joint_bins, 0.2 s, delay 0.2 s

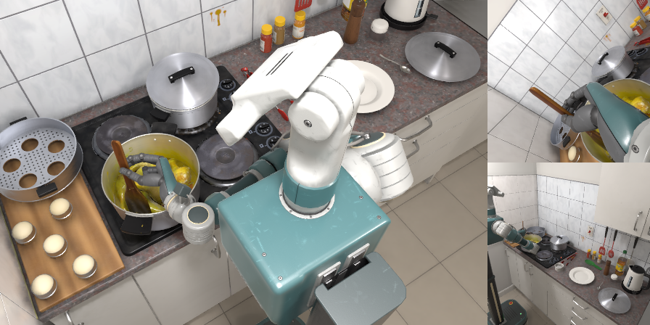R joints 44 11 -95 113 134 91 -7, 450 180 243, 67 74 -2, 74 -67 0, 2, tips 15 38 124, 24 56 125, 7 55 125, -10 43 56, -22 42 51. Torso joints 884. Base. Camera -182 248 1084, 49 -30 -82, -52 -85 -1

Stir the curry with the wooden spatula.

129 139 123 140 127 120 130 0 128 128 128 128 128 128 128 130 130 128 128 128 128 128 128 128 128 128 128
